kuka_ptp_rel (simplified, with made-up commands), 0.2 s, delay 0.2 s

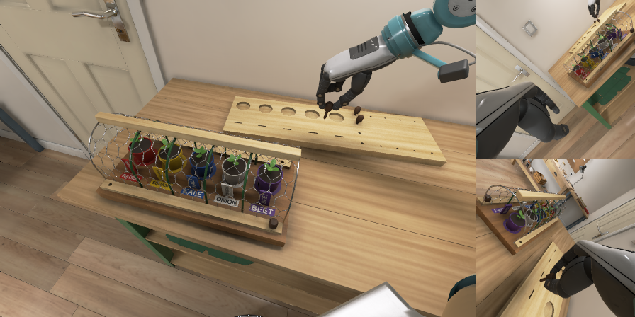R joints 127 85 -96 117 106 -66 -28, 479 -337 142, 15 -10 -98, 54 84 0, 4, tips 15 33 124, 16 60 126, 6 45 63. L joints 117 84 -66 107 111 -88 -11, 448 382 238, 0 0 -100, -77 64 0, 15, tips 15 -25 124, 15 -68 125, 6 -43 74. Torso joints 173. Base. Head -20 50. Camera 201 -26 400, 60 -22 -77, -34 -94 0

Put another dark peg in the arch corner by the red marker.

R: PTP_REL {A1 2.14, A2 -7.31, A3 -0.57, A4 1.91, A5 -2.70, A6 1.26, A7 10.17}
R: GRIP(0.0)
L: PTP_REL {A1 -0.79, A2 -0.12, A3 0.97, A4 -0.05, A5 -0.07, A6 -0.18, A7 0.09}
L: GRIP(15.5)
